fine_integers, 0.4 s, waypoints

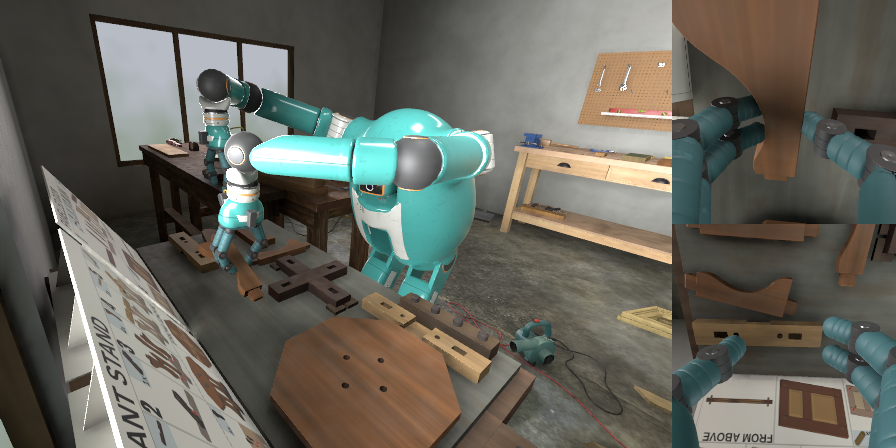R 526 -193 1017, 0 0 -100, -10 99 0, 56, tips 0 -37 145, 12 36 147, -12 37 147. L 598 43 909, 5 -11 -99, -100 -3 -5, 22, tips 0 19 144, 12 -20 146, -12 -20 146. Base. Camera 870 629 1248, -63 -69 -36, -75 66 5
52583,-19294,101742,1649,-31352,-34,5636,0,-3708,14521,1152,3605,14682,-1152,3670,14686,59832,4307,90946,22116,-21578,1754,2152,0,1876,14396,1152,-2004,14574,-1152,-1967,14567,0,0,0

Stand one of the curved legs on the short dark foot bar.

52610,-19405,101739,1646,-31390,-113,5657,0,-3701,14474,1151,3505,14590,-1151,3661,14692,56172,6207,94946,19377,-18821,5963,660,0,-1155,12734,1151,588,13479,-1151,523,13473,-5,-62,2
